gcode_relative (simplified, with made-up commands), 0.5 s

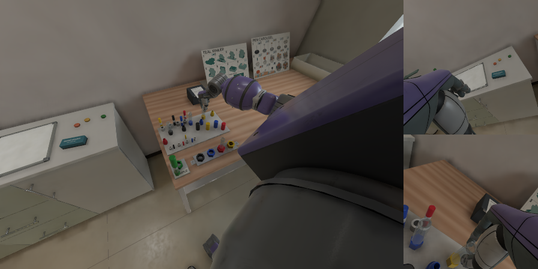R 527 -491 86, 0 0 -100, 95 -31 0, 7, tips 15 30 124, 16 61 125, 6 44 70, -10 40 62. L 447 265 445, 0 0 -100, -100 0 0, 96, tips 15 12 123, 21 -106 124, 4 -106 125, -13 -107 122. Base. Head -45 50. Camera 104 -54 577, 45 -45 -77, -71 -71 0

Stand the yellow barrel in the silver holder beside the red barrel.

T1 G91 G1 X-58.0 Y8.6 Z49.2 A-0.4 B-0.3 C5.0 S0.0
T1 M100 (middle) 0.1 0.2 -3.4
T1 M100 (ring) 0.0 1.0 -3.2
